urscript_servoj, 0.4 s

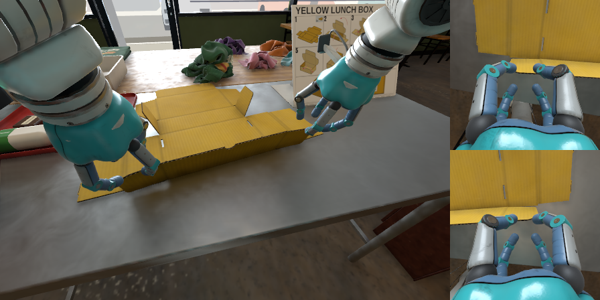R joints 68 55 -82 113 -121 64 18, 464 -181 97, 32 13 -94, -43 -87 -26, 37, tips 0 -25 123, 25 0 123, 0 25 123, -25 0 123. L joints 82 41 -98 130 -124 83 93, 344 147 100, 31 12 -94, 90 -35 25, 42, tips 0 27 124, 27 0 123, 0 -29 124, -28 0 123. Torso joints 491. Base. Head 0 42. Camera 160 0 292, 74 0 -67, 0 -100 0
servoj([1.1933, 0.9523, -1.4233, 1.9706, -2.1158, 1.1109, 0.3110]) # right
rq_move(181) # right
set_thumb([0.000, -0.025, 0.123]) # right
set_index([0.025, 0.000, 0.123]) # right
set_middle([0.000, 0.025, 0.123]) # right
set_ring([-0.025, 0.000, 0.123]) # right
servoj([1.4345, 0.7121, -1.7094, 2.2681, -2.1585, 1.4442, 1.6219]) # left
rq_move(170) # left
set_thumb([0.000, 0.027, 0.124]) # left
set_index([0.027, 0.000, 0.123]) # left
set_middle([0.000, -0.029, 0.124]) # left
set_ring([-0.028, 0.000, 0.123]) # left
set_torso([0.491])
set_base([0.000, 0.000, 0.0000])
set_head([0.0008, 0.7337])

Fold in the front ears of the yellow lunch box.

servoj([1.1591, 0.8829, -1.4595, 1.8446, -2.1432, 1.0487, 0.2557]) # right
rq_move(201) # right
set_thumb([0.000, -0.023, 0.123]) # right
set_index([0.024, 0.000, 0.124]) # right
set_middle([0.000, 0.022, 0.123]) # right
set_ring([-0.024, 0.000, 0.124]) # right
servoj([1.3724, 0.6906, -1.7743, 2.2008, -2.2601, 1.4028, 1.5988]) # left
rq_move(203) # left
set_thumb([0.000, 0.018, 0.121]) # left
set_index([0.016, 0.000, 0.119]) # left
set_middle([0.000, -0.017, 0.120]) # left
set_ring([-0.017, 0.000, 0.120]) # left
